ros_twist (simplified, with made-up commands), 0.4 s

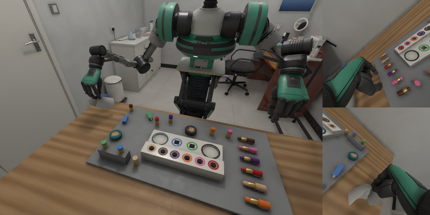R 437 -449 908, 1 0 -100, 99 10 1, 0, tips 13 40 124, 21 47 125, 4 49 125, -12 47 122, -28 49 110. L 440 285 977, -1 0 -100, -100 -1 1, 15, tips 15 -26 124, 15 -68 126, 6 -44 75, -10 -40 66, -22 -39 60. Base. Camera 928 51 1292, -77 -26 -59, -32 95 0

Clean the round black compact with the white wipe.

right_twist: {linear: {x: -0.008, y: 0.174, z: 0.123}, angular: {x: 0.00, y: 0.02, z: 0.55}}
right_gripper: {position: 0.000}
right_thumb: {thumb_x: 0.000, thumb_y: 0.000, thumb_z: 0.000}
right_index: {index_x: 0.000, index_y: 0.000, index_z: 0.000}
right_middle: {middle_x: 0.000, middle_y: 0.000, middle_z: 0.000}
right_ring: {ring_x: 0.000, ring_y: 0.000, ring_z: 0.000}
right_little: {little_x: 0.000, little_y: 0.000, little_z: 0.000}
left_twist: {linear: {x: 0.000, y: 0.000, z: 0.000}, angular: {x: 0.00, y: 0.00, z: 0.00}}
left_gripper: {position: 0.015}
left_thumb: {thumb_x: 0.000, thumb_y: 0.000, thumb_z: 0.000}
left_index: {index_x: 0.000, index_y: 0.000, index_z: 0.000}
left_middle: {middle_x: 0.000, middle_y: 0.000, middle_z: 0.000}
left_ring: {ring_x: 0.000, ring_y: 0.000, ring_z: 0.000}
left_little: {little_x: 0.000, little_y: 0.000, little_z: 0.000}
cmd_vel: {linear: {x: 0.000, y: 0.000}, angular: {z: 0.000}}
